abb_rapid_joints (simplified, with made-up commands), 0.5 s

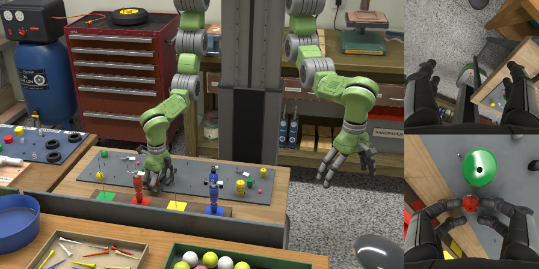R joints 3 7 13 79 138 122 -24, 499 -219 -1, 0 0 -100, -94 35 0, 26, tips 18 -22 131, 18 20 131, -18 17 130, -18 -17 130. L joints 20 5 63 40 127 138 -130, 538 366 162, 0 0 -100, 53 -85 -1, 126, tips 18 74 147, 18 -74 147, -18 -74 147, -18 74 147. Torso joints 825. Base. Camera 1589 222 871, -84 -22 -50, -24 97 -2
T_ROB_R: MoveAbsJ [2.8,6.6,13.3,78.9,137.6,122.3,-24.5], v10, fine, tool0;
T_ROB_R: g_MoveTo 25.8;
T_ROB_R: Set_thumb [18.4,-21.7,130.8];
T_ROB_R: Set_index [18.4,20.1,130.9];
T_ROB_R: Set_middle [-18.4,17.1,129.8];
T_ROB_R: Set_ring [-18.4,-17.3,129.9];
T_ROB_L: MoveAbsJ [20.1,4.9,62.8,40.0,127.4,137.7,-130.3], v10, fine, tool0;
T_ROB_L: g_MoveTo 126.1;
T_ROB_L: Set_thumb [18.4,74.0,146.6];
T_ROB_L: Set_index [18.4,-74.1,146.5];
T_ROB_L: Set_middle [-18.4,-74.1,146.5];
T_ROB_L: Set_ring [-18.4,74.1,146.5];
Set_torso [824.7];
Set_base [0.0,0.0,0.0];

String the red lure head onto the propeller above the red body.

T_ROB_R: MoveAbsJ [2.8,5.9,15.1,80.0,135.4,126.0,-26.2], v30, fine, tool0;
T_ROB_R: g_MoveTo 7.9;
T_ROB_R: Set_thumb [18.2,-14.4,127.7];
T_ROB_R: Set_index [18.4,7.9,126.8];
T_ROB_R: Set_middle [-18.4,6.5,126.2];
T_ROB_R: Set_ring [-18.4,-6.2,126.3];
Set_base [0.1,0.0,0.0];
